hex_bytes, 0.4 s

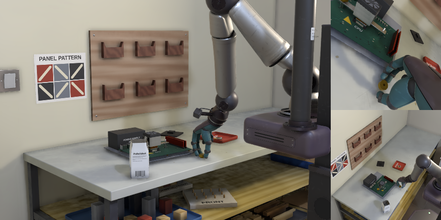R 132 428 1577, 0 100 0, -53 0 85, 27, tips 15 26 124, 24 68 125, 7 67 125, -10 40 66, -21 39 59. Base. Camera 445, 0 17 99, 100 0 0

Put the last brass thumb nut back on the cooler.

800800800800800800D7F8038438008007B98018007A7801800800800800800800800800800
